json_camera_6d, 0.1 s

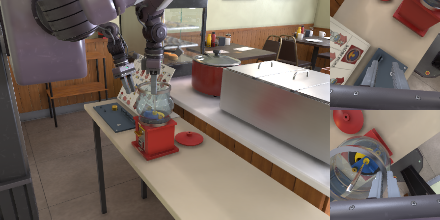R -41 -74 1036, -3 93 37, -3 37 -93, 8. L -161 -92 1322, 29 94 20, -50 33 -80, 27. Base. Camera 618, 1 -92 -39
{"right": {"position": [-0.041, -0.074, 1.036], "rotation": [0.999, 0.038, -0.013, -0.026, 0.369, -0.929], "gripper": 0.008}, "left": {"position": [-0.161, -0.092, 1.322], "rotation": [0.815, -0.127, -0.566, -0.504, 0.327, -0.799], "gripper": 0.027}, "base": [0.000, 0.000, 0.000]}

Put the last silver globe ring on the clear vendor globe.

{"right": {"position": [-0.041, -0.074, 1.036], "rotation": [0.999, 0.048, -0.010, -0.026, 0.363, -0.931], "gripper": 0.000}, "left": {"position": [-0.162, -0.092, 1.322], "rotation": [0.815, -0.127, -0.566, -0.504, 0.327, -0.799], "gripper": 0.027}, "base": [0.000, 0.000, 0.000]}
